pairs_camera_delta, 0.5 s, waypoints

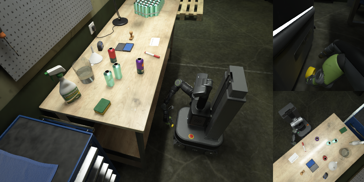R 386 366 1766, 61 69 38, -44 70 -56, 39, tips 16 13 114, 17 85 113, 6 50 71, -12 47 64, -26 44 58. Camera 1661, -8 -65 -75

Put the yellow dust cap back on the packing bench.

position x=+20 y=+27 z=+25 grip=-10 thumb thumb_x=+0 thumb_y=+9 thumb_z=+0 index index_x=+0 index_y=-6 index_z=+0 middle middle_x=+0 middle_y=+0 middle_z=+0 ring ring_x=+0 ring_y=+0 ring_z=+0 little little_x=+0 little_y=+0 little_z=+0
